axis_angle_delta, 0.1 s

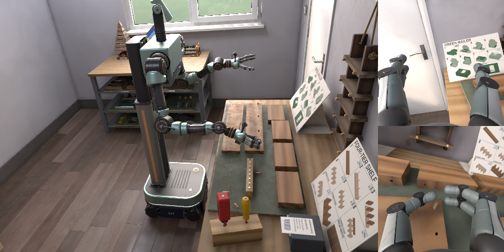R 642 -391 873, 94 -18 -30, -9 -95 29, 13, tips 0 -16 130, 12 14 131, -12 14 131. L 588 269 1088, 100 -3 1, -2 -97 -24, 126, tips 0 75 145, 12 -74 147, -12 -74 147. Base. Camera 606 -1720 1784, -22 83 -51, 98 19 -10

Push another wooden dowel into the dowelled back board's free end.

right position: 0.1 -0.6 0.0; rotation: 0.16 0.95 0.28 7.9; thumb: 0.0 0.0 0.0; index: 0.0 0.0 0.0; middle: 0.0 0.0 0.0
left position: 0.0 0.0 0.0
base: 0.0 0.0 0.0
